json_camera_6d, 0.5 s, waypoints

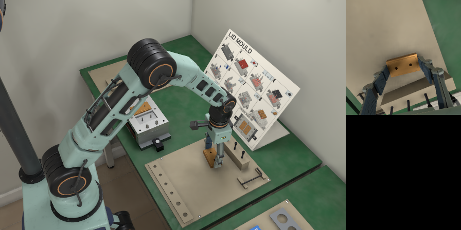R 148 146 1275, -2 68 73, -31 -70 64, 76. Base. Camera 1059, 1 -68 -73
{"arm": {"position": [0.148, 0.146, 1.275], "rotation": [-0.950, 0.218, -0.226, -0.313, -0.699, 0.643], "gripper": 0.076}, "base": [0.000, 0.000, 0.000]}

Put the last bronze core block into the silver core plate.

{"arm": {"position": [0.150, 0.127, 1.257], "rotation": [-0.949, 0.218, -0.226, -0.314, -0.699, 0.643], "gripper": 0.062}, "base": [0.000, 0.000, 0.000]}
